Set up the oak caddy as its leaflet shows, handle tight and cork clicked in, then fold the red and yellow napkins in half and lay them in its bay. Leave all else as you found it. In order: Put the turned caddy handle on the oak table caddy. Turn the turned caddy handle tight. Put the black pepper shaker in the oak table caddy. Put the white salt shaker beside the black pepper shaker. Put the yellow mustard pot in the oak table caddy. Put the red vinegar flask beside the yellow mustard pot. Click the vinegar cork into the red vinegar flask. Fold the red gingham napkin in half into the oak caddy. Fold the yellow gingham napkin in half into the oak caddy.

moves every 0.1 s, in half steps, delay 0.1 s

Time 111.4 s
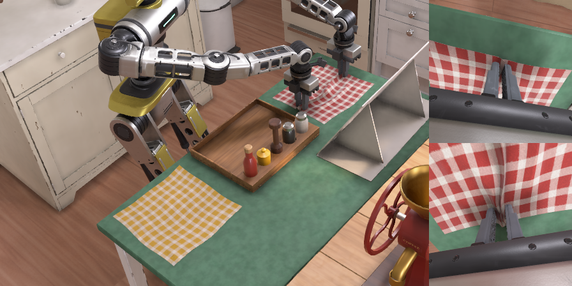C542 R533828655500600499570500429016e468760628 L573828694500600500570500429007e516751734

R501508502502500499492 L499506498498500501495
hold
R500508500500500500495
hold
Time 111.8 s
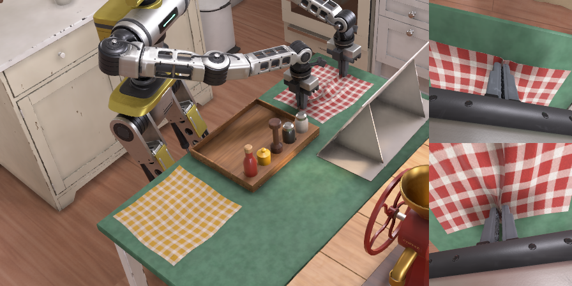C542 R533828655500600500570500429003e468760627 L573828694500600500570500429002e516751734

hold
R502480499 L499478498
R502452499 L499452498
R500436500 L500436500
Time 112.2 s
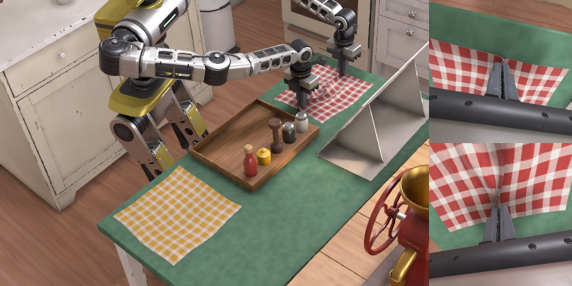C542 R533823655501600500570500429003e468758625 L573823694500600500570500429002e517749736

R497440499 L500440500
R500464500 L501464502
L500488500
R500500500
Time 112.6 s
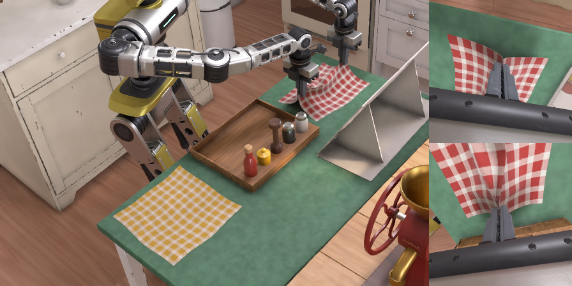C542 R533815655500600500570500429003e469754622 L572815694500600500570500429002e517745738

hold
hold
L500502500
L500504500
R502502499
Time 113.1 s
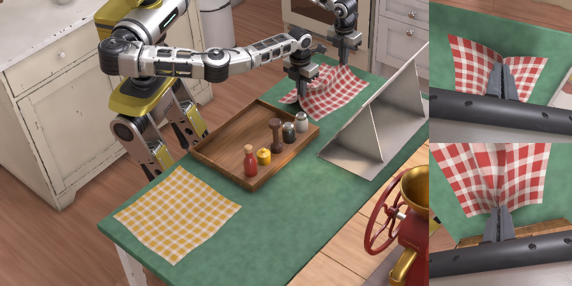C542 R533815655500600500570500429003e469754622 L573815694500600500570500429002e517745737

hold
hold
hold
R500474500 L500474500
R500446500 L500446500
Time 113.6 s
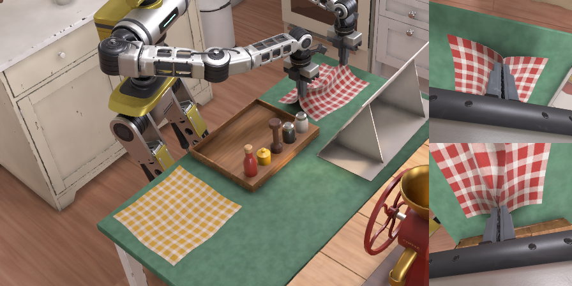C542 R533815655500600500570500429003e469753622 L572815694500600500570500429002e517744738

R500424500 L500426500e500460504
R498418501 L497418499
R496414495 L496414497
R491416491 L491416491
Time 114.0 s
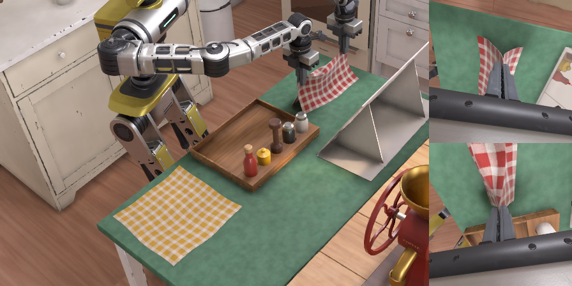C542 R533798655501600500570500429003e470745620 L572798694500600500570500429002e516735739

R476428472 L476428472
R460446453 L460446453
R448470436501498502500 L446470437
R441492431 L439490431
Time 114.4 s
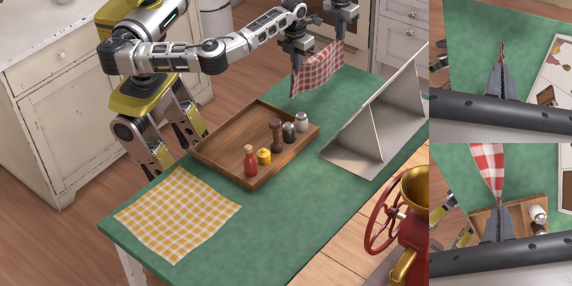C542 R527784648501600500570499429003e466740605 L566784687500600500570500429002e516729738

R437504428 L436502430
R438506425 L436504429500498500500
R438504425 L436504429e502488466
R436504426501498502500e444496418 L437502428
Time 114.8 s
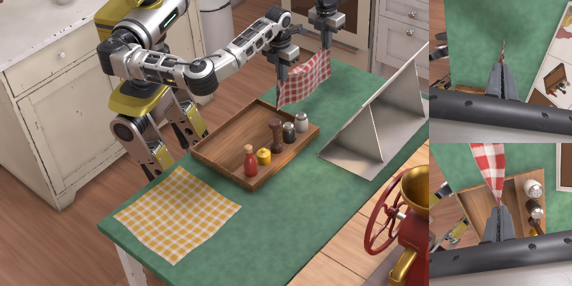C542 R514784632501600500571500430003e457743585 L552784671500600500571500430002e516728733

R436506426e437492423 L436504429
R436504426e436498430 L435504427500498500500
R436504426498498501500e433504437 L436504429
R437504428e428506441 L437502428
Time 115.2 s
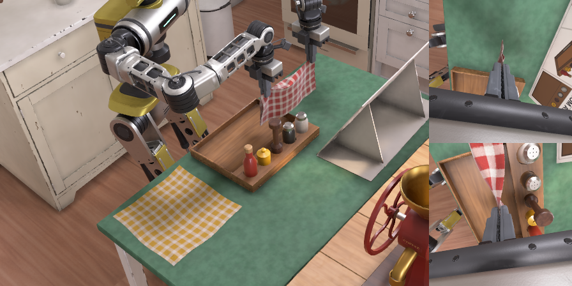C542 R500785616501600500572500430003e442742569 L538785656501600500572500430002e515726723

R439504427 L436502429
R439502427 L436502430
R437502428501498502500 L436502430499498503500
R440504429 L438504430
